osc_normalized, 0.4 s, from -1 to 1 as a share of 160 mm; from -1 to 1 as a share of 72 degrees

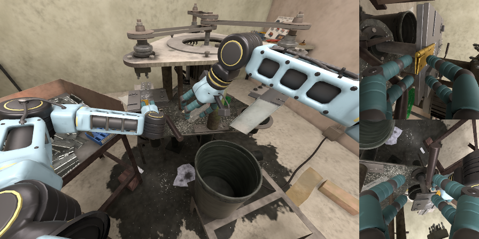R 473 179 298, 9 44 -89, -78 58 21, 39, tips 19 -28 131, 19 28 131, -19 28 131, -19 -28 131. L 511 414 191, 63 67 -38, 26 27 93, 20, tips 18 18 131, 19 -18 131, -19 -17 130, -19 18 131. Base. Head 29 40. Camera 127 43 572, 67 36 -65, 48 -88 0

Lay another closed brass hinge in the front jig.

[0.000, 0.000, 0.000, 0.000, 0.000, 0.000, 0.29, 0.000, 0.000, 0.000, 0.000, 0.000, 0.000, 0.000, 0.000, 0.000, 0.000, 0.000, 0.000, -0.101, -0.058, 0.026, 0.002, 0.002, -0.004, 0.65, 0.000, 0.000, 0.000, 0.000, 0.000, 0.000, 0.000, -0.009, 0.006, 0.000, 0.000, 0.000, 0.000, 0.000, 0.000, 0.000, 0.000]
